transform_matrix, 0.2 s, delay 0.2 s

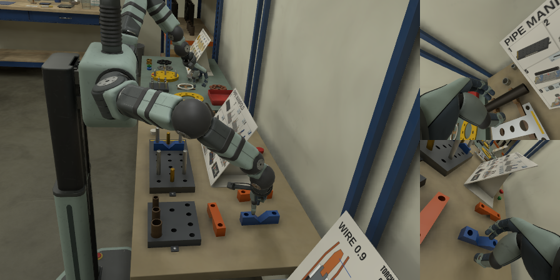R 503 -298 100, 0 -1 -100, 42 91 -1, 40, tips 12 13 105, 20 66 105, 5 66 106, -8 34 56. L 410 426 253, 0 0 -100, -91 -41 0, 37, tips 12 -14 104, 20 -65 105, 5 -64 105, -8 -34 55. Base. Camera 156 -1170 808, 18 87 -46, 98 -16 8
right matrix: -0.908 0.419 0.003 0.503 0.419 0.908 -0.008 -0.298 -0.006 -0.006 -1.000 0.100; gripper: 0.040; thumb: 0.012 0.013 0.105; index: 0.020 0.066 0.105; middle: 0.005 0.066 0.106; ring: -0.008 0.034 0.056
left matrix: 0.411 -0.912 -0.002 0.410 -0.912 -0.411 0.002 0.426 -0.003 0.001 -1.000 0.253; gripper: 0.037; thumb: 0.012 -0.014 0.104; index: 0.020 -0.065 0.105; middle: 0.005 -0.064 0.105; ring: -0.008 -0.034 0.055
base: 0.000 0.000 0.000

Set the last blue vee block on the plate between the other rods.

right matrix: -0.992 0.128 0.001 0.522 0.128 0.992 -0.007 -0.271 -0.002 -0.007 -1.000 0.071; ring: -0.008 0.034 0.055
left gripper: 0.038; middle: 0.005 -0.065 0.105
